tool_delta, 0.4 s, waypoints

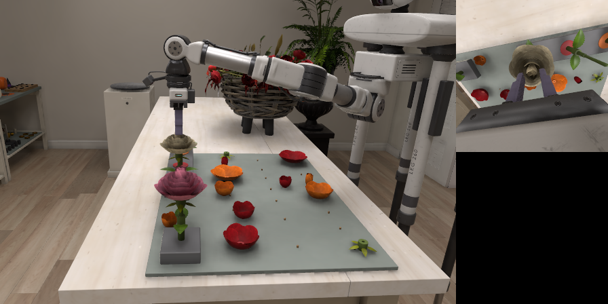R -131 275 965, 0 100 0, -13 0 99, 31. Base. Camera 1381, 1 33 94, 100 -4 0

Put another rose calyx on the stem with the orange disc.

R499499490500500500500 B500500500
